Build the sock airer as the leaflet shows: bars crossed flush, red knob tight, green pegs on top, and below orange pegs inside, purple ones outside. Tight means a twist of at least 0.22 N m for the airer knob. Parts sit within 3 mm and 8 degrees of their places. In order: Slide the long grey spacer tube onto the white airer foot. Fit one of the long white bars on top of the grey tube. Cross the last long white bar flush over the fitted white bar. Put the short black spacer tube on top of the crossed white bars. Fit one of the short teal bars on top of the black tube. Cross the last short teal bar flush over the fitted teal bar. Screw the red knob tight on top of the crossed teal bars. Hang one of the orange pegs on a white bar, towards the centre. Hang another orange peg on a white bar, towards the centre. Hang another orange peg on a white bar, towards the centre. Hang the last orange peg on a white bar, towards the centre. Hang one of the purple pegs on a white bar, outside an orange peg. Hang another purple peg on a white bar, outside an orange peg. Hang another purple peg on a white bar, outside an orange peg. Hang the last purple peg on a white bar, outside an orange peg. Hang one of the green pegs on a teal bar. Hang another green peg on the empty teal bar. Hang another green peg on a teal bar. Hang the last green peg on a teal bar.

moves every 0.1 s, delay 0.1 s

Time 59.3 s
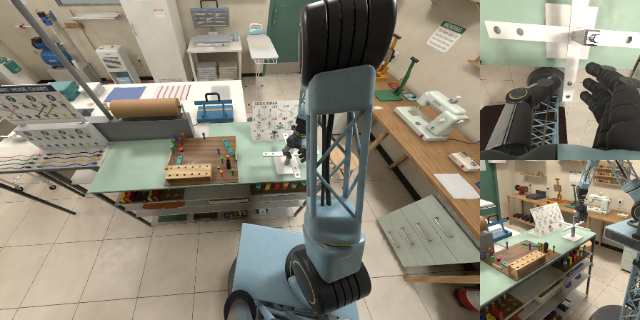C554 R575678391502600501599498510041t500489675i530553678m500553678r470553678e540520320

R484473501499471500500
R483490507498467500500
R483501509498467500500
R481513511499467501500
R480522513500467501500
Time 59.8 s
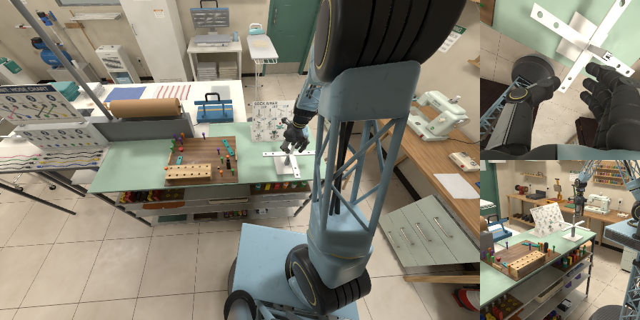C554 R566669393501600501581498559041t500489675i530552678m500553678r470553678e542517317

R478528515500467501500
R476529516500467501500
R476530515500467501500
R476530514500468501500
R479528514500470500500
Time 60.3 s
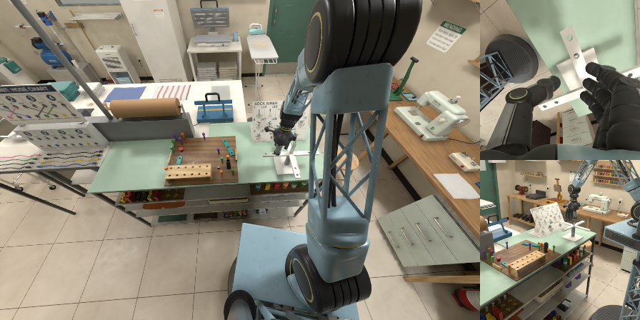C554 R554684400500600500533500594041t500489675i530552678m500553678r470553678e544526330

R481524512500474500500
R485518509501481501500
R491512506501487501500
R496505503
R499501501500498500500
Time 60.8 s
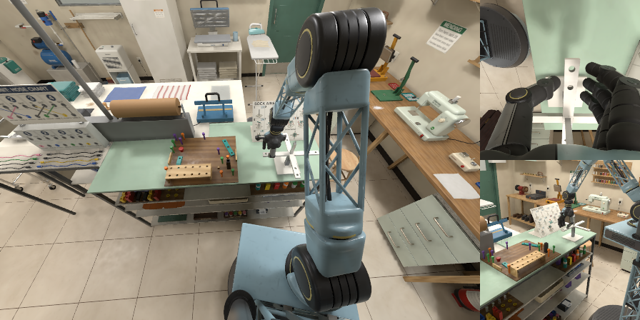C554 R546694405500600500496500600041t500489675i530552678m500553678r470553678e544532337

hold
hold
R504509500
R506517499
R507519499501499500500
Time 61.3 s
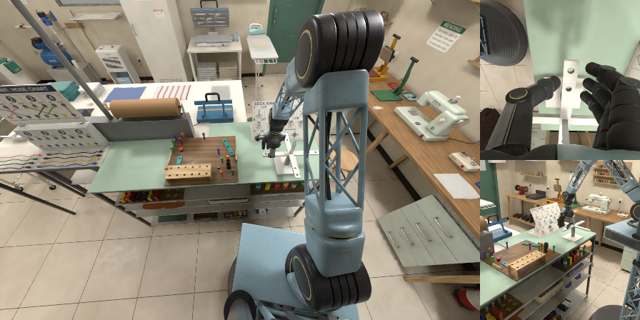C554 R547696406500600500496500600041t500489675i530552678m500553678r470553678e545534340

R506513498
R504507496
R502502495500499500500
R501500497
hold
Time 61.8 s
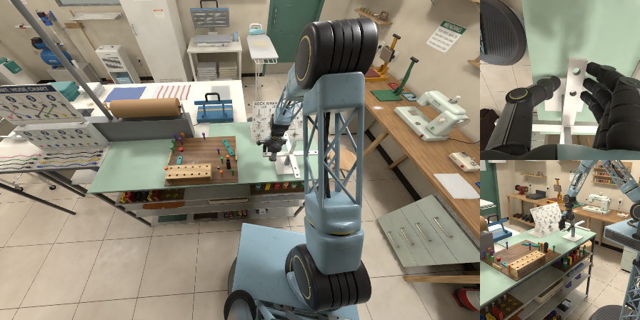C554 R549701404500600500494500600041t500489675i530552678m500553678r470553678e546535341

hold
hold
R500491502500500499500
R500482504
R499478503e493490488
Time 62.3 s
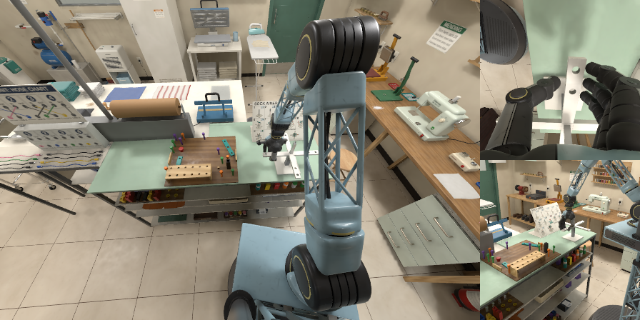C554 R549698405501600500494500600041t500489675i530552678m500553678r470553678e546533339

R500481501e495491489
R499488501e497494493
Re500498498
hold
hold
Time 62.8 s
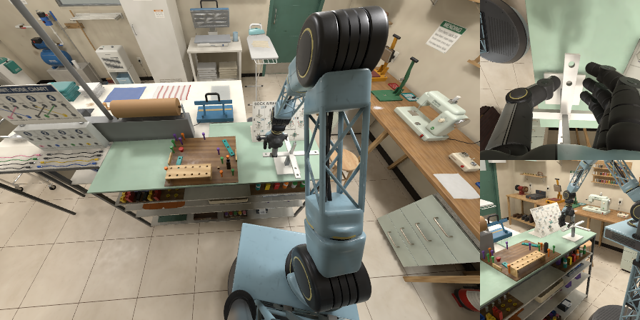C554 R549693405501600500494500600041t500489675i530552678m500553678r470553678e544531336

R494500500500494500500t500484501i500531499m500480500r500530500
R486501500500488500500t500474501i500571480m500484500r500570480
R475502500500480500500t500473500i500557485m500490499r500558485
R466502500500474500500t500480500i500539480r500540480
R461503500500470500500i500514489m500501500r500514489
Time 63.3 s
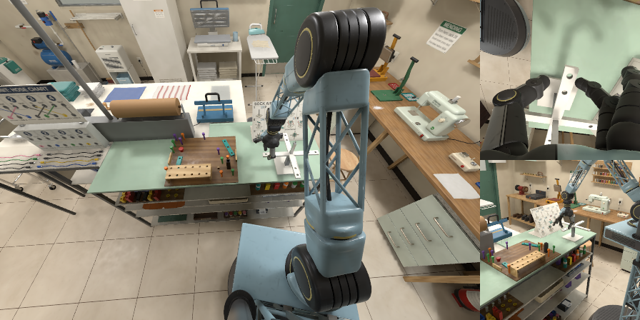C554 R540693405501600500468500595052t500464676i530615664m500539678r470618663e543531336

R457505500500468501500
R454507500500466501500r500505496
R452508500500466501500r500503497
R449510500500467501500i500501499
R447512501500467501500r500505496
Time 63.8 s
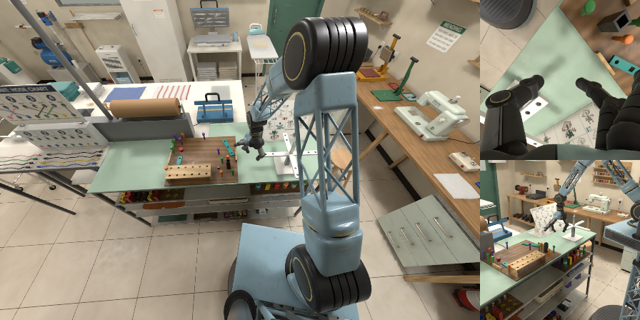C554 R515697405500600500419500559057t500459676i530624657m500539678r470619662e538535340

R446516501500467501500r500505496
R444517501500467501500
R446517500500469501500r500503497
R452515500500473501500
R464512500501480501500
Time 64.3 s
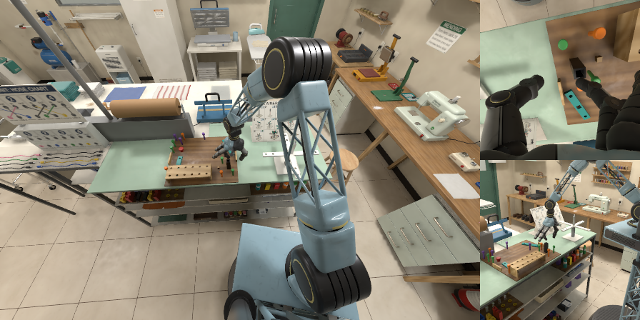C554 R488705405499600499400499506057t500459676i530624657m500539678r470624658e530546347

R477508500501487501500
R489504500500494501500
R497501500500498501500
hold
hold
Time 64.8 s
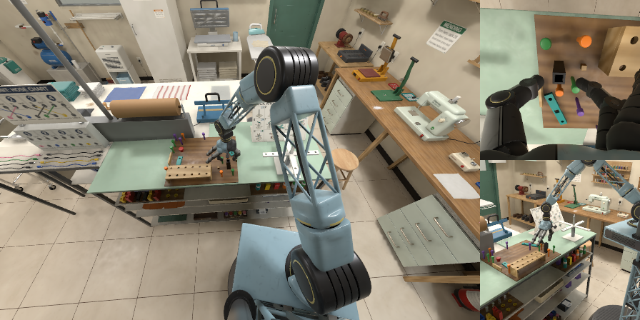C554 R481708406499600499400499493057t500459676i530624657m500539678r470624657e527549349

R500507500t500503500m500498500
R500515501t500506500m500495500
R501518501t500509500m500491500
R501515501501500500500t500511500m500489500
R501508500501499500500t500512500m500488500
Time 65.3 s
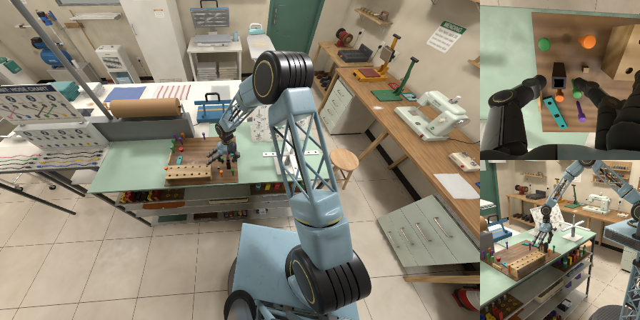C554 R481714406499600500400499494042t500466676i530624657m500532678r470624657e526553352

R500503500t500512500m500488500
Rt500503499i500500501m500496499
Rt500507498i500497503m500491497r500496504
Rt500502499i500500501m500498499r500501500
Rt500507498i500497503m500492498r500497502
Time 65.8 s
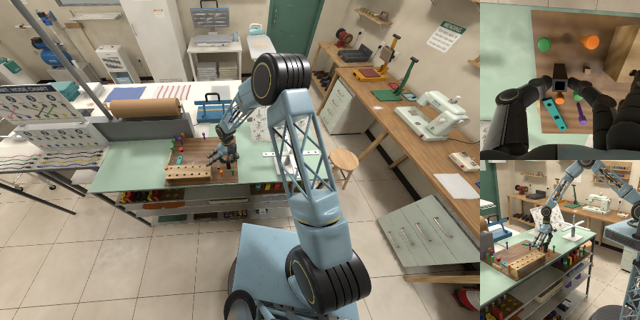C554 R481715406499600500400499493023t500475676i530624658m500521677r470623658e526553352

Rt500510497i500494505m500486496r500495504
Rt500512496i500491508m500482494r500492507
R500498500i500491507r500493505
R500489499i500492506r500495504
R501476499500501500500i500492506r500495503
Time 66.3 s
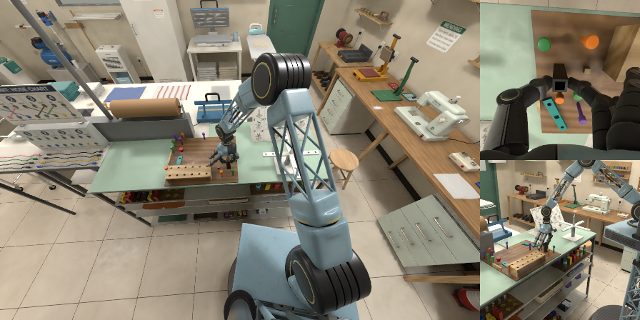C554 R481713406499600500400499493020t500477675i530614666m500520677r470612667e526552351

R506462500500503500500i500492505r500493504
R514454501500506500500
R531455503500512500500i500498501r500493504
R548460505499519500500i500496502r500493504
R558464506499523500500i500495503r500493504e527473478
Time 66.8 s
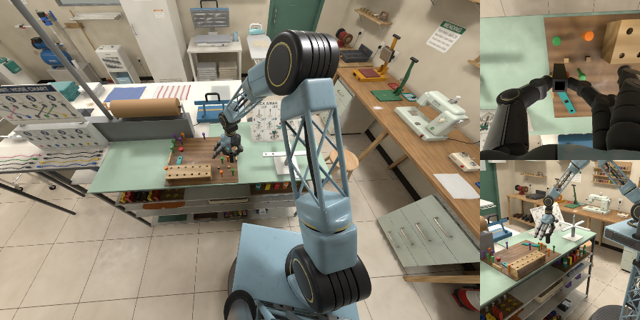C554 R493692407498600501400498510020t500477675i530606671m500520677r470603673e536537341

R560465506499524500500e525474477
R558465505500524500500i500496502r500497501
R558465506500523500500
R558465506499523500500
R558465506499523500500i500498501r500497501
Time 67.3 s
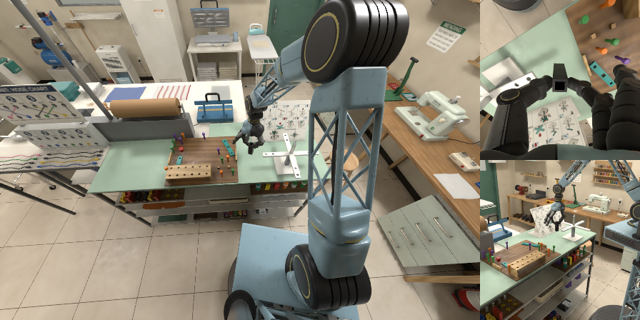C554 R524674410498600502414497550020t500477675i530599675m500520677r470597675e549525329

R558466505499524499500
R559466505499524499500
R559467505499525500500
R560468505500526500500
R562473504500528499500
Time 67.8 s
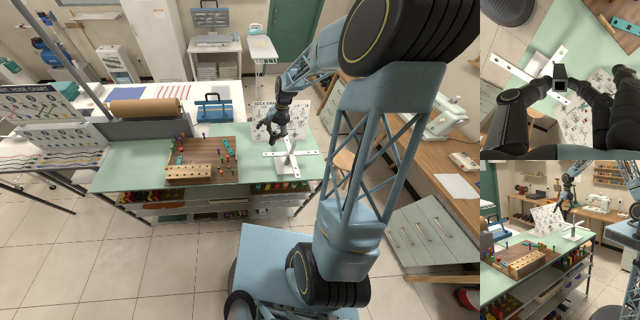C554 R554657413498600502444497583020t500477675i530598675m500520677r470595676e558518319

R563477503499529499500
R560486503499529500500
R555493502500526500500
R542499501500520499500
R528501501500513499500
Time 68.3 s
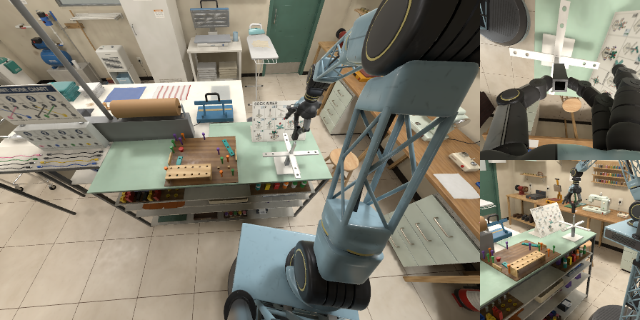C554 R583650414499600502489498599020t500477675i530598675m500520677r470595676e564518318

R513502501500507499500
hold
hold
hold
hold
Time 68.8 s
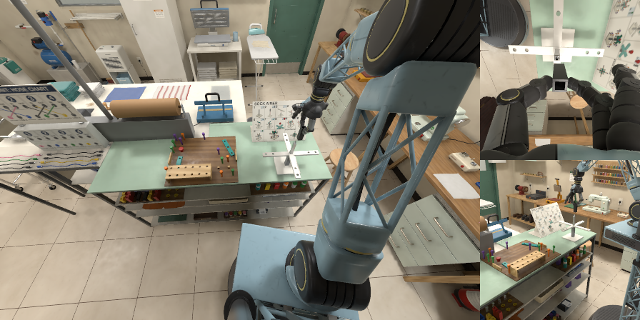C554 R587650414500600502495498600020t500477675i530598675m500520677r470595676e565518319

hold
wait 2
R493504496501499501500
R486509493501499502500
R488514493501499502500
R494517498
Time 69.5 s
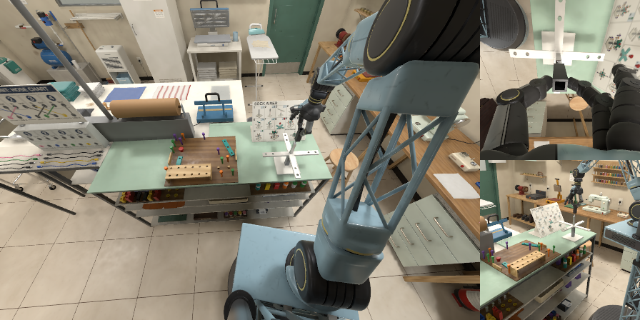C554 R583653413498600503494497600020t500477675i530598675m500520677r470595676e564518318

R499517500
R500515500
R500514499
R500517499
R500527500
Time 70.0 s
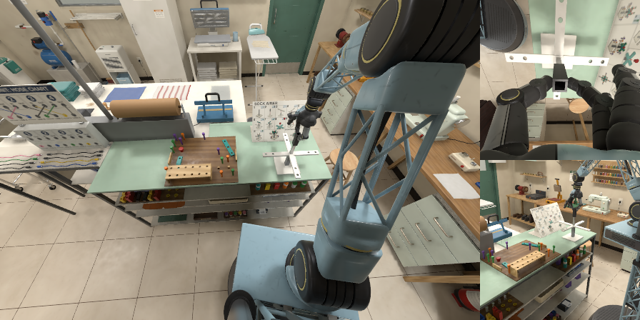C554 R582662412498600503494497600020t500477675i530598675m500520677r470595676e565520322

R500535500
R500537500
R500534500
R500527499
R500518499
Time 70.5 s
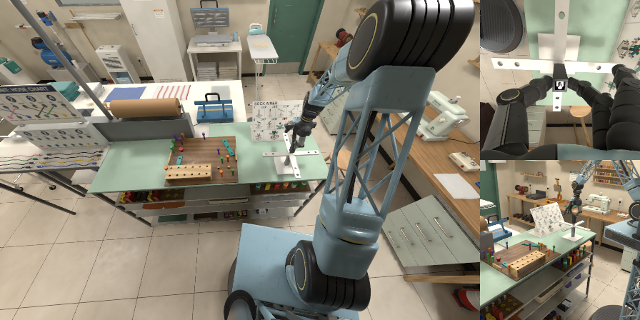C554 R582680412498600503494497600020t500477675i530598675m500520677r470595676e567527332

R500509499
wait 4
Rt500508498i500499500m500487496
Rt500503499m500496499
Rt500499500i500501500m500501500
Ri500501500
Rt500499500
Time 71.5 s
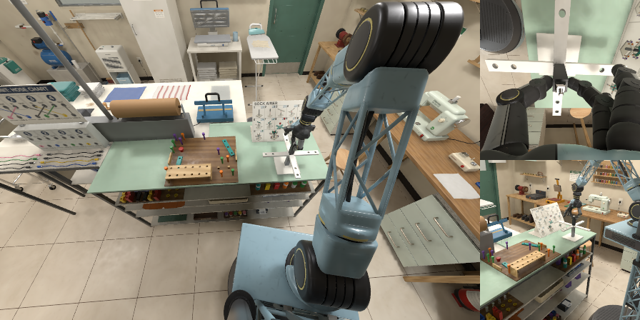C554 R582682412498600503494496600024t500475676i530598675m500522678r470595676e567528333

R500498500t500499500m500500499
R500490500t500497500m500502500
R501480499t500492500i500509495m500508500r500510495e495491489
R501469499t500490500i500515491m500511500r500519489e494487483
R500465499t500492500i500519487m500509500r500520488e495486481
R501468500i500517488r500519487
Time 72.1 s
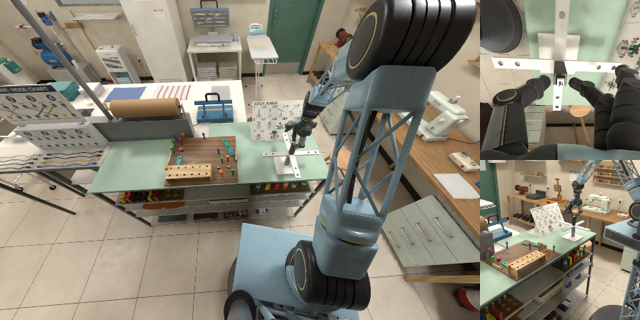C554 R583672412498600504494496600040t500467676i530608670m500530678r470607670e565523326

R501477500i500512491r500513491
R500489500i500507494r500509493
Ri500503497
R500500500i500502498
Ri500503497r500501499
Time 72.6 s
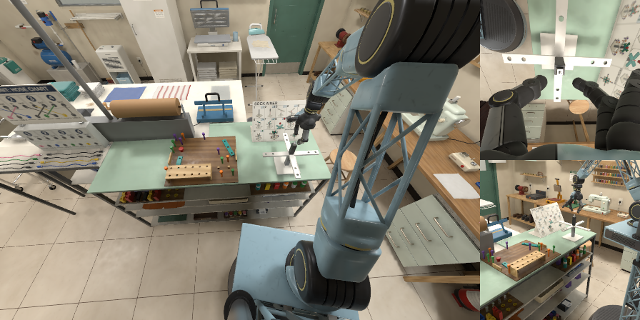C554 R583664412498600504494496600045t500464676i530620661m500533678r470624658e565521323

Rt500512500i500501499m500513500r500494505
Rt500514501i500492506m500514501r500486511
Rt500515501i500492506m500514501r500486511
Rt500516499i500491507m500510500r500485510
Rt500514498i500493505r500484509
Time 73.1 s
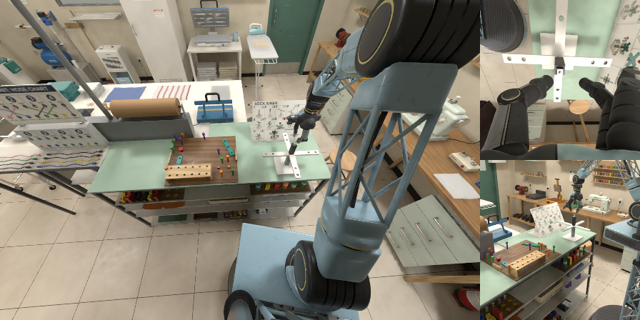C554 R583664412498600503494497600045t500480677i530609670m500549679r470610669e565521323

Ri500495503r500484509
Ri500494504r500484508
Ri500494503m500501500r500487506
Rt500501500i500494503
Ri500495502r500494501
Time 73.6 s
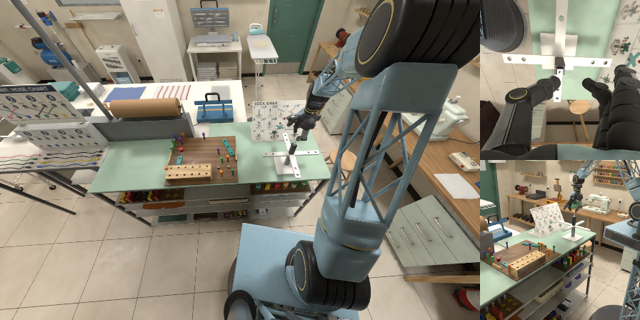C554 R583664412498600503494496600039t500489675i530599675m500552678r470588680e565521323

Ri500494503r500496501
Ri500494503r500496501
Ri500494502r500495501
Ri500502498r500505497
Rr500496500
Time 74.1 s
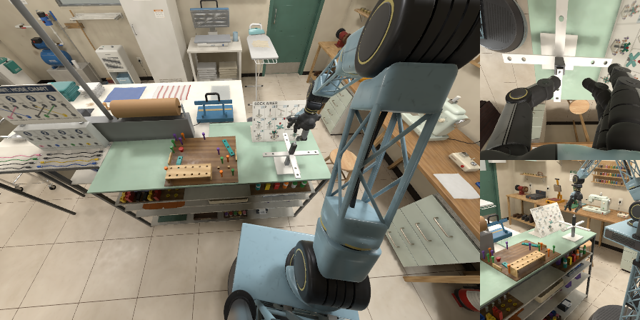C554 R583664412498600503494496600039t500489675i530592678m500552678r470582681e565521323

Ri500494502r500494501
Ri500490503r500491502
Rr500492501
Ri500493502r500494500
Ri500493501r500494500
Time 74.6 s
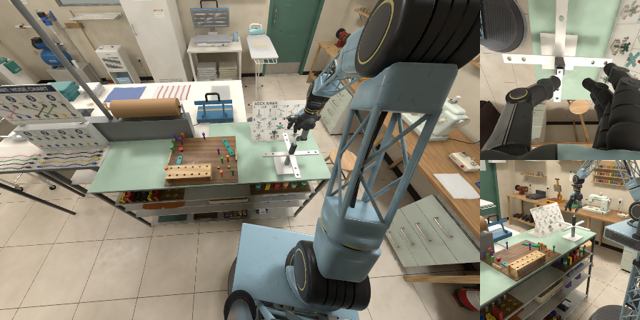C554 R583664412498600503494496600039t500489675i530584680m500552678r470573681e565521323

Ri500493501r500494500
Ri500494501r500494500
Ri500494501r500494500
Ri500494500r500495499
Ri500495500r500495499
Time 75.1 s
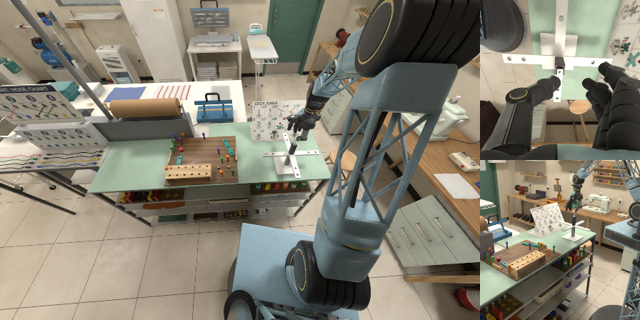C554 R583664412498600503494496600040t500489675i530574681m500552678r470564681e565521323

Ri500495500r500495499
R498500500i500494500r500494499
R489503501500498500500i500494500r500494499
R477507502500495500500i500495499r500495499
R461512502500491500500i500495499r500495499
R448516503500488500500i500495499
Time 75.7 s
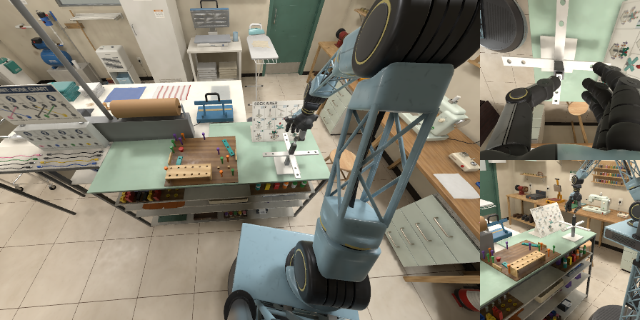C554 R576666412498600503489497599040t500489675i530565681m500552678r470556679e562522325

R440519503500486499500i500494499
R436521504500485499500i500494499
R434521504500485500500i500494499
R434520503500485500500i500495499
R435520503500485500500i500496499
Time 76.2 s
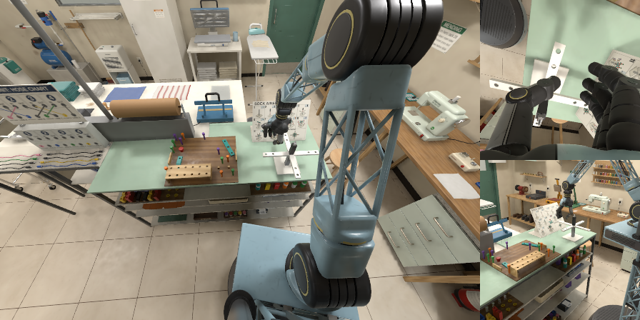C554 R544677414498600502464497593040t500489675i530556679m500552678r470553679e550527332

R435520504500485500500
R435521504500485500500
R435520504501485500500
R435520503501485500500
R435520504500485500500
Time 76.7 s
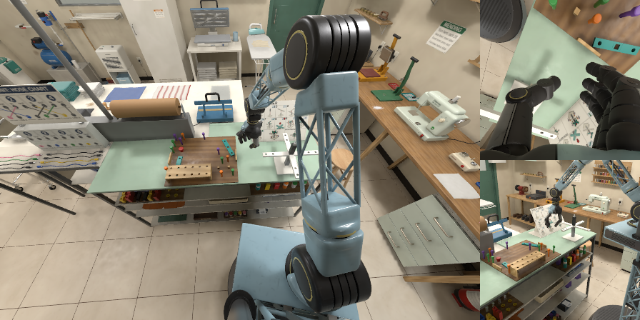C554 R510687416499600502440498580040t500489675i530553678m500552678r470553679e535536340

R434521504500485500500e465524514
R435521504500485500500e465525512
R434520503501485500500e466527512
R435520503501485500500e467529511
R435520504500485501500e467531511
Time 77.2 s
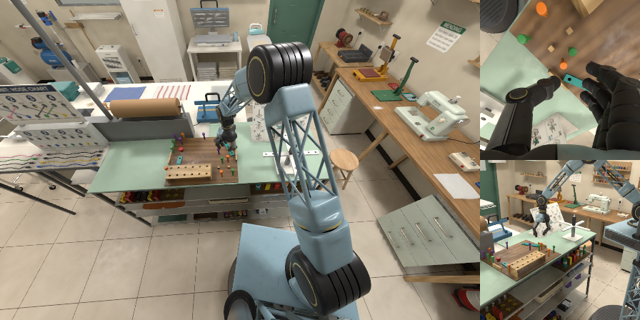C554 R476698418500600500420499561040t500489675i530553678m500552678r470553679e517550347

R435521504500485501500
R435521504501485500500
R435521503501485500500
R435520503501485500500
R436520504501485500500
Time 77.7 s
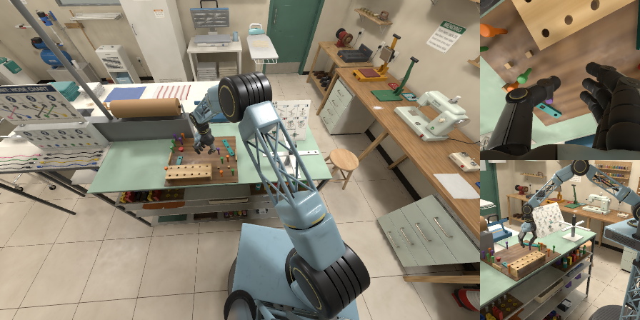C554 R442709420500600500407500537040t500489675i530553678m500552678r470553679e499571351

R435520504500485501500
R435521504500485501500
R440520504501486501500
R446517503501487500500
R460512503501491500500
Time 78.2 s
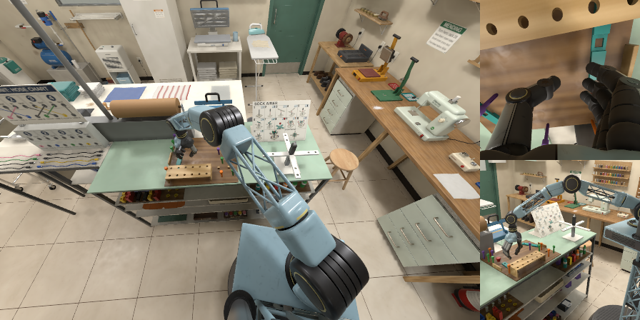C554 R409719421501600499401501511040t500489675i530553678m500552678r470553679e481600351

R473509502501494501500
R487504501
hold
hold
hold
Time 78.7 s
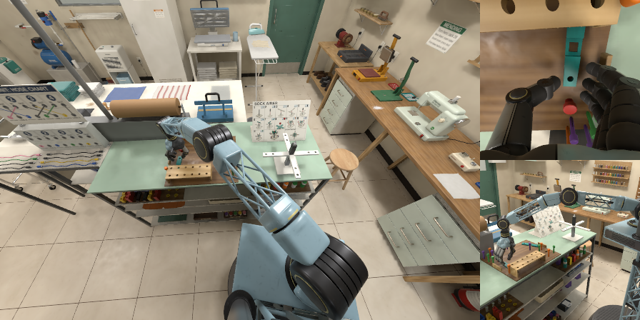C554 R399723422501600500400501503040t500489675i530553678m500552678r470553679e477609350

R500508501500499500500
R500515501
R500519500
R500516500
R500509500
